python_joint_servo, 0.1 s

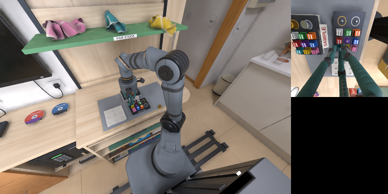R joints 38 -68 6 106 -23 80 -129, 442 50 57, 0 0 -100, -70 -72 0, 23. Torso joints 608. Base. Head -24 48. Camera 12 136 581, 61 -28 -74, -41 -91 0
arm.servo_j([0.664, -1.182, 0.111, 1.845, -0.399, 1.397, -2.247])
arm.gripper.move(0.023)
torso.move(0.608)
base.move(0.000, 0.000, 0.000)
head.move(-0.423, 0.833)

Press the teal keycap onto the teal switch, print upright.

arm.servo_j([0.659, -1.175, 0.102, 1.829, -0.409, 1.428, -2.261])
